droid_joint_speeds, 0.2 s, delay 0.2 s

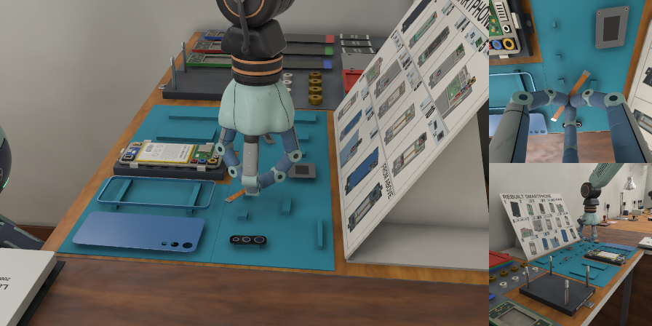R joints 16 31 91 4 47 15, 499 -151 30, 0 -1 -100, 84 -55 1, 3, tips 0 -12 132, 7 4 132, -7 4 133. Torso joints 155. Base. Camera 559 -768 399, -11 87 -47, 99 12 0

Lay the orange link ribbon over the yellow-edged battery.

[-0.20, -0.44, 0.84, -0.05, -0.39, 1.61, 1.00, 0.000, 0.000, 0.000, 0.000, 0.000, 0.000, 0.000, 0.000, 0.000, 0.000, 0.000, 0.000, 0.00]
